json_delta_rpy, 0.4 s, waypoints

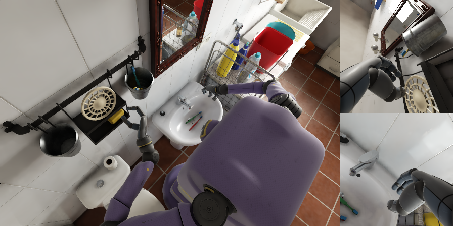R 412 -462 996, 1 -7 -100, 100 -9 2, 26, tips 17 19 105, 26 61 106, 7 61 106. L 479 193 1492, 94 25 22, -14 89 -44, 26, tips 17 -19 106, 26 -61 106, 7 -61 106. Camera 153 354 2173, 27 -37 -89, -73 -68 7

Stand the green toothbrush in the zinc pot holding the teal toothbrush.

{"right": {"position": {"x": -5.7, "y": -1.2, "z": -5.6}, "rotation": {"roll": 2.2, "pitch": 1.3, "yaw": -4.3}, "thumb": {"thumb_x": 0.1, "thumb_y": -0.3, "thumb_z": 0.1}, "index": {"index_x": 0.0, "index_y": 0.2, "index_z": 0.1}, "middle": {"middle_x": 0.0, "middle_y": 0.2, "middle_z": 0.1}}, "left": {"position": {"x": -0.1, "y": 0.0, "z": 0.1}, "thumb": {"thumb_x": 0.0, "thumb_y": -0.1, "thumb_z": 0.0}, "index": {"index_x": 0.0, "index_y": -0.1, "index_z": -0.1}}}
